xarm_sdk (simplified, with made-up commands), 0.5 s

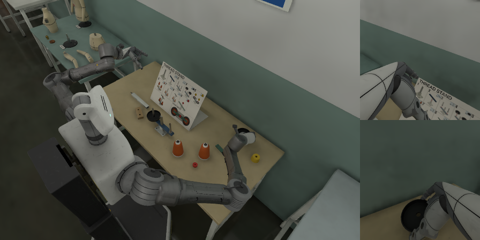R 817 -207 50, 41 54 -74, 80 -60 0, 59, tips 10 0 134, 16 102 136, 7 49 68, -11 47 60. L 562 431 393, 51 -57 -65, -74 -67 1, 74, tips 9 10 133, 16 -112 134, 7 -47 80, -11 -43 71. Base. Camera -43 -554 1192, 43 47 -77, 74 -68 0
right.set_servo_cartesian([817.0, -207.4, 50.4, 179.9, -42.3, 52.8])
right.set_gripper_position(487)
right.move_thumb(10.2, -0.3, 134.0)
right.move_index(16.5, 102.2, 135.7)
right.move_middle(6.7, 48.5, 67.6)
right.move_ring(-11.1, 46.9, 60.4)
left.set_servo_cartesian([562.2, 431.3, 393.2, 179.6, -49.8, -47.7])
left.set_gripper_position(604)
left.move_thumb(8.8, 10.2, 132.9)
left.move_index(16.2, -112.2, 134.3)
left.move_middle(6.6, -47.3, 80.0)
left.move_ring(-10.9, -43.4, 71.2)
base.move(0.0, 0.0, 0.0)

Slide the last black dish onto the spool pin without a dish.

right.set_servo_cartesian([759.9, -155.0, 153.9, 179.5, -42.2, 62.0])
right.set_gripper_position(366)
right.move_thumb(10.2, 20.3, 134.8)
right.move_index(16.7, 83.7, 136.9)
right.move_middle(6.7, 47.8, 68.2)
right.move_ring(-11.0, 47.0, 60.4)
left.set_servo_cartesian([561.9, 431.4, 393.2, 179.5, -49.8, -47.7])
left.set_gripper_position(600)
left.move_thumb(8.7, 10.1, 132.5)
left.move_index(16.3, -112.2, 134.4)
left.move_middle(6.6, -47.3, 80.1)
left.move_ring(-11.0, -43.9, 71.2)
base.move(0.1, 0.0, 0.0)
